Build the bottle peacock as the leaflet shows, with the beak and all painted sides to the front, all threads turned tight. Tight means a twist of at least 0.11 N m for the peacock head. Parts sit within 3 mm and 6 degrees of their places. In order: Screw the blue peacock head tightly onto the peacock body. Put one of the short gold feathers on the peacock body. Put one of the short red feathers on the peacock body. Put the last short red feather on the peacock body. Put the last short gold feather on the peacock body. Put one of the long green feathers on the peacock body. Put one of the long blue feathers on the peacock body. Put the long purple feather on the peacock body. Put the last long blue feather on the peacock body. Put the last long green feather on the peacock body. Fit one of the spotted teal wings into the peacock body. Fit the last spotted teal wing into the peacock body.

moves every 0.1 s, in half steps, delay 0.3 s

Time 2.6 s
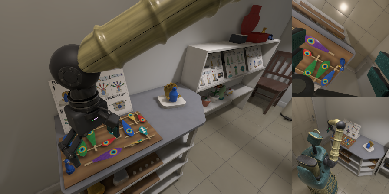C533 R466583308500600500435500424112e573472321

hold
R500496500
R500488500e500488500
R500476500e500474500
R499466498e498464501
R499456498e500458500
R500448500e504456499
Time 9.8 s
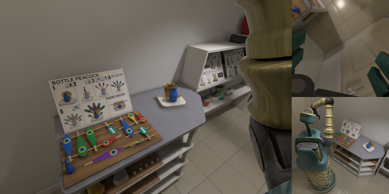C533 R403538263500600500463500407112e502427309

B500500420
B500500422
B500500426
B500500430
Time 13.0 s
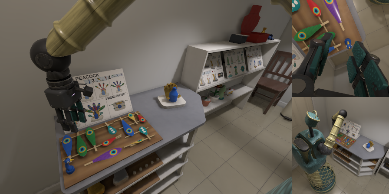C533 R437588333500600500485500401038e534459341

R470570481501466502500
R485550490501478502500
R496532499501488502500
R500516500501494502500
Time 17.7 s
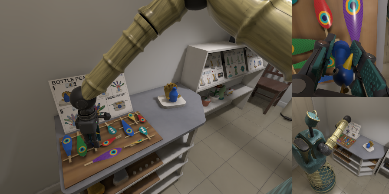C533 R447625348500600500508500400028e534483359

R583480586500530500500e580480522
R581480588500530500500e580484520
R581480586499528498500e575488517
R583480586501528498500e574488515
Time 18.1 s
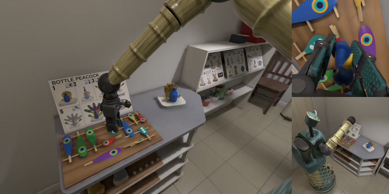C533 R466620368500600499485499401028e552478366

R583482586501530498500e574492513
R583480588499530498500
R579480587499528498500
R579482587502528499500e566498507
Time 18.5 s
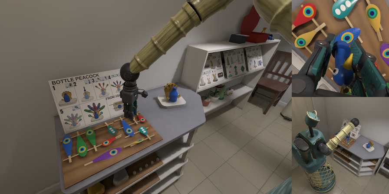C533 R485616387500600499463499407028e570475370

R581482586502530499500e566502507
R585480587499530498500e564502506
R583482588499530498500e555504506
R579482587499530498500e553508505
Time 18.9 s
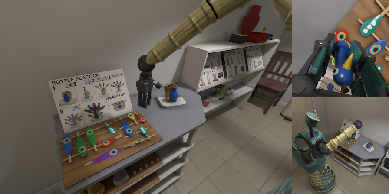C533 R503611407500600499443499418028e586474372

R579482587501528498500e551512505
R583484588501530498500e547512504
R583486586500530500500
R583486588500530500500
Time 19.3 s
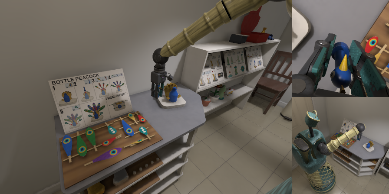C533 R521607427500600498426499433028e600476374

R583488586501528498500e531522508
R567496573501524498500
R550506557502520499500
R532516535502514499500
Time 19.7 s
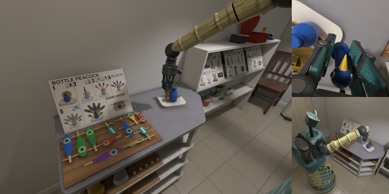C533 R540604446500600498412499452028e610479375

R516522512501508498500
R503514503
hold
hold
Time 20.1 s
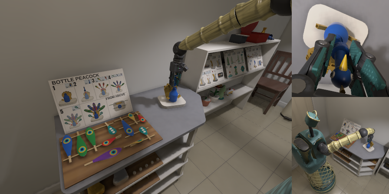C533 R553605459500600498406499466028e614485377

R497500497
hold
hold
R497498497
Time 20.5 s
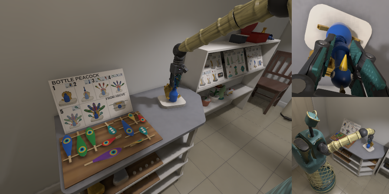C533 R553607460501600499405500468028e613485378

hold
R499498496
R499498498
hold
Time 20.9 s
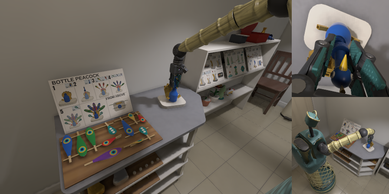C533 R553607460501600499405500468028e612485378

hold
R502500499500504500500
R504500499500510500500
R504502499500514500500
R504502499500516500500
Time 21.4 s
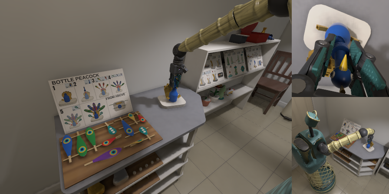C533 R553607459501600499405500468028e612485378

R506502498500516500500
R506502498500516500500
R504504499500512500500
R500506500
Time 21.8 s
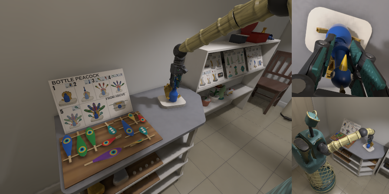C533 R554608459500600498403500477028e612485378

R500508500e507510504
R500508500e507510504
R499508498e502506501
R498504499e498502501
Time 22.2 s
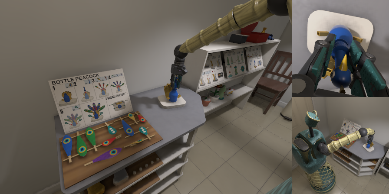C533 R555609459500600498401500485028e611484378

R498498499
R500498500
hold
hold
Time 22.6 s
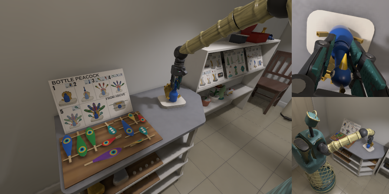C533 R555610459500600498401500485028e612486378

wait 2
R500500500500540500500
R500500500500580500500
R498500501500592500500e465478493
R498500501500594500500
R498500501500594500500
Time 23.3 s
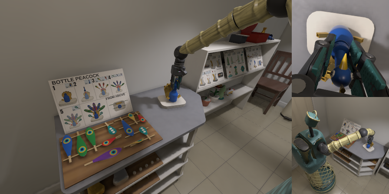C533 R555610459500600498400500498028e611485378

R498500501500594500500e456480491
R498500501499592498500
R498500501499594498500
R499500502499594498500e447484489
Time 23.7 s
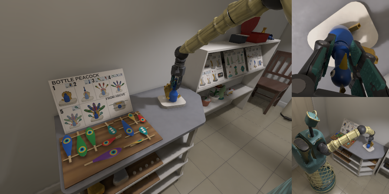C533 R555611459498600499423499564028e602480376

R499500502499594498500
R499500502499592498500
R499500502499588498500
R499500502499570498500e456496491
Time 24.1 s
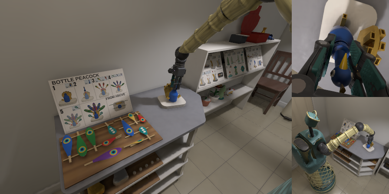C533 R555611459498600500485500599028e591476374

R499500502499546498510
R499500502500522500508
hold
R499500498
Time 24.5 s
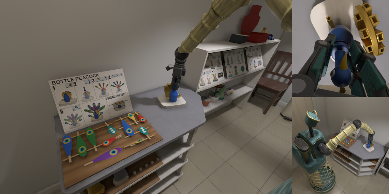C533 R555611459498600501546500589028e580474372

R499498498500500500504
R499492498
R499484498500500500529
R499480498
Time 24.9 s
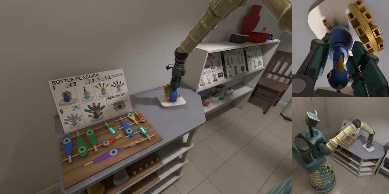C533 R555611460498600501555500584036e578474371

R501480502502492499500
R500490500500454500500
R499498498500414500500e557506512
R502500499500396500500
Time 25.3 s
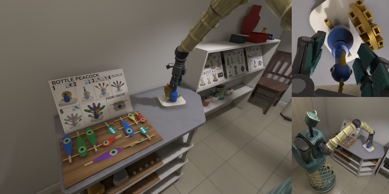C533 R555608460498600501555500583067e578472370

R500500500500394500500
R498500499500394500500e566520516
R497500497500396500500
R501500498499394502500
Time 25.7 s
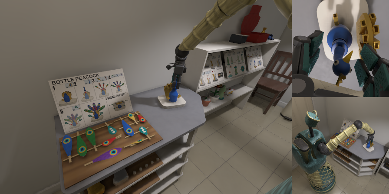C533 R555607460498600501503500600068e588473372

R501500498498394501500
R500498500500394500500e553528511
R498498499501394502500
R499498498501396502500
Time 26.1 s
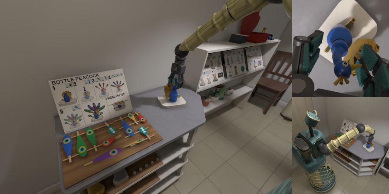C533 R555607459498600499429500570068e601477375

R500500500500394500500e541528508
R500500500500394500500
R500500500500394500500
R499500498500394500500e535528505
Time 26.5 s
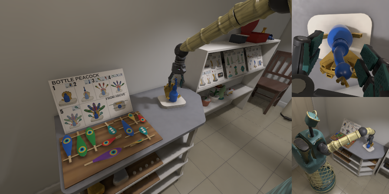C533 R555607459500600498400499496068e612483377

R499498498500402500470
R500500500500440500500
R500504500500480500468
R498514499
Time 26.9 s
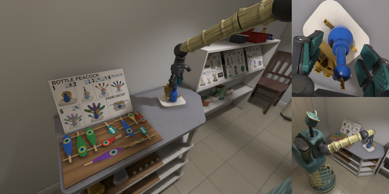C533 R555607459502600499435500424068e620489379

R498522499
R499516498
R500504500
hold
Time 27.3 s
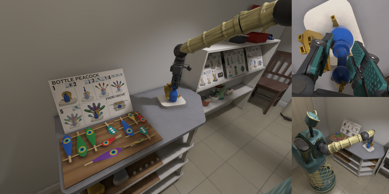C533 R555608460502600499458500409036e621492379

R499498498500500500482
hold
hold
hold
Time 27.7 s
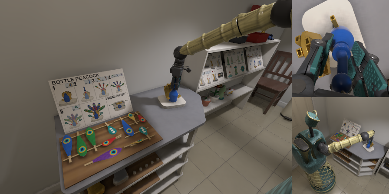C533 R555611460502600499458500409036e621493380

hold
hold
R500500500500544500500e494496500
R500500500500586500500
R500500500500598500500
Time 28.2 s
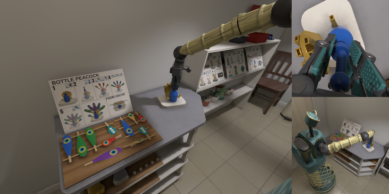C533 R555611459502600499458500409028e621493380

R498500501500600500500e470476496
R498500501500600500500
R498500501499600498500
R498500501499598498500e463476493
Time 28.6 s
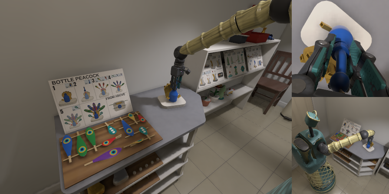C533 R555611459500600498414499449028e617490379

R498500501499598498500
R500500500499600498500
R498500501499600498500e452476490
R498500501499598498500
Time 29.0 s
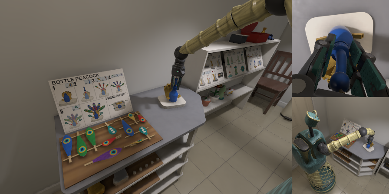C533 R555611459499600498403499523028e610484378

R499500502499596498500
R499500502499598498500e444482490
R499500502499600498500
R499500502499598498500
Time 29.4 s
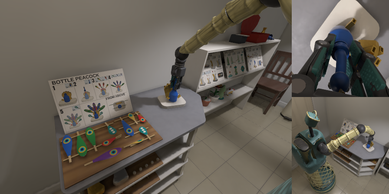C533 R555611459497600499445499584028e600479376

R499500502499594498500e439490489
R499500502499572498500
R501500502499544498510
R501500502499522498508
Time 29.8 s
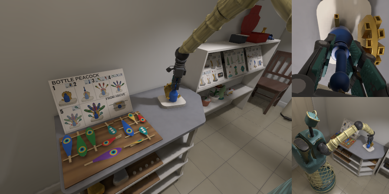C533 R555611459497600501518499598028e587475373

hold
hold
R499498498500500500504
R499492498
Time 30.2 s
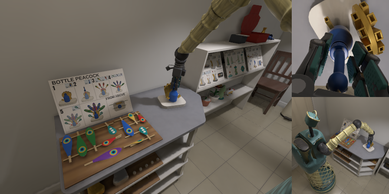C533 R555611460498600502546499589036e580474372

R500484500500500500532
R500480500
R500482500500492500500
R500490500500454500500
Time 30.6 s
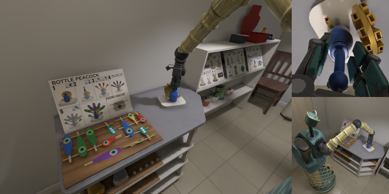C533 R555610460498600502546499589043e580473372

R499498498500414500500e559510513
R499500498500396500500
R500500500500394500500
R498500499500394500500e562522515
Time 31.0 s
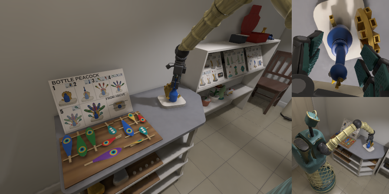C533 R555607460498600501523499597068e583472371

R497500497498396501500
R501500498498394501500
R502500499501394502500e554526510
R500498500501394502500
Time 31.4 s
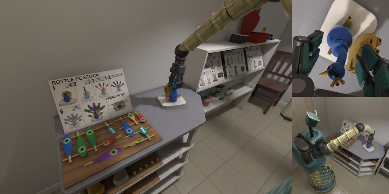C533 R555607460499600499445500583068e597476374

R499498498500394500500e548530510
R499498498500394500500
R500500500500396500500
R500500500501396502500e535526507
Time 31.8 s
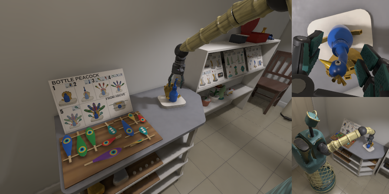C533 R555607459499600498401500516068e608481376

R499500498501394502500e539530508
R499500498500394500500
R500498500500400500470e528526505
R500500500500440500500
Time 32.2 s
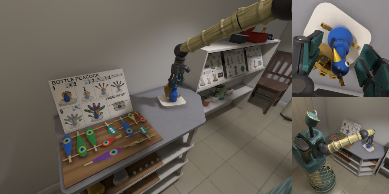C533 R555607459501600498420500440068e617487378

R500504500500480500471
R498512499
R498522499
R498516499
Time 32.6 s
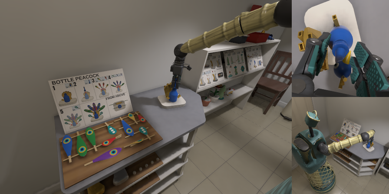C533 R555608460502600499467500406037e623493379

hold
R499500498
R499500498500500500482
hold
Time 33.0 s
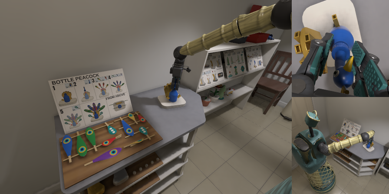C533 R555611460502600499467500406036e622494380

hold
hold
hold
hold
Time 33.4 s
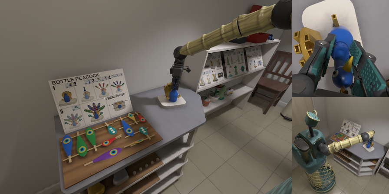C533 R555611459502600499467499406028e622494380

R500498500500544500500
R499500498500588500500e479482497
R499500498499600498500
R499500498499600498500e470476496
R498500499499602498500
R498500501499602498500
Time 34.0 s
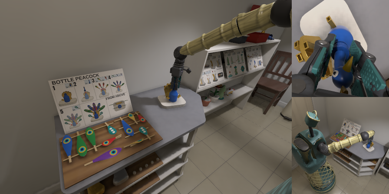C533 R555611459501600498438499422028e620492380

R498500501499600498500e465476493
R498500501499600498500
R500500500499600498500
R498500501501602498500e452474490
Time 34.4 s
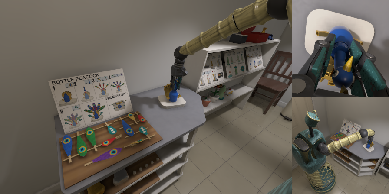C533 R555611459499600498401499488028e612486379

R498500501501602498500
R498500501499602498500
R498500501499602498500
R498500501499600498500e444482490
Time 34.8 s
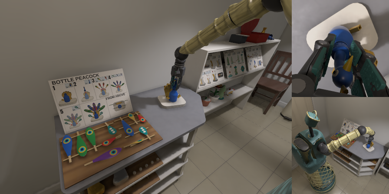C533 R555611459498600499421499561028e604481377

R501500502499600498500
R501500502499596498500
R501500502499572498500
R500498500499546498510e472498495
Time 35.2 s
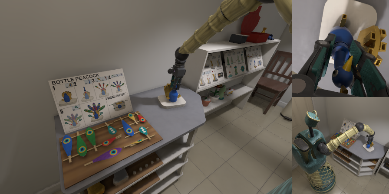C533 R555611459497600500487499599028e592476374

R500498500499522498508
hold
hold
R498498499500500500504
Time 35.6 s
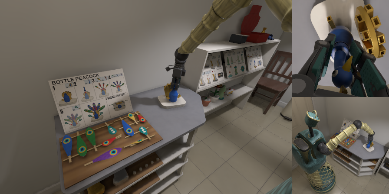C533 R555612460498600501542500591028e582474372

R500492500
R500486500500500500529
R499482498
R500482500500492500500
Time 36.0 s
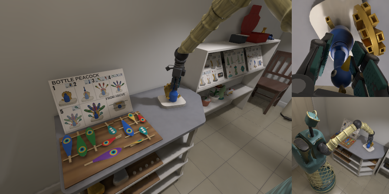C533 R555611460498600501545500589039e581474372

R500488500500454500500
R499498498500414500500
R500500500500398500500e566516514
R500500500500394500500
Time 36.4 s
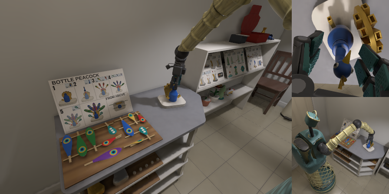C533 R555608460498600501543500590068e582472371

R499500498500394500500
R499500498501394502500e559522513
R499500498498396501500
R501498498500396500500e555528512
